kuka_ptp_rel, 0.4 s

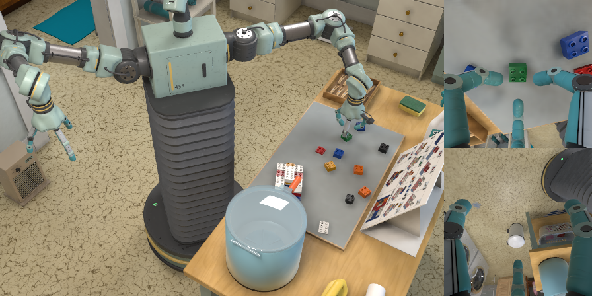R joints 7 114 8 109 -102 118 71, 321 -476 340, 0 0 -100, 0 100 0, 142, tips 0 -82 147, 71 41 147, -71 41 147. L joints 84 100 -101 106 -119 87 -61, 279 581 59, 0 0 -100, 75 -66 0, 48, tips 0 32 132, 27 -16 132, -28 -16 132. Torso joints 404. Base. Camera 1474 -262 1426, -66 18 -73, 28 96 -1

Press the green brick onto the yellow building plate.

L: PTP_REL {A1 -2.00, A2 -1.56, A3 -3.67, A4 -1.49, A5 1.69, A6 -7.09, A7 3.05}
L: GRIP(48.0)
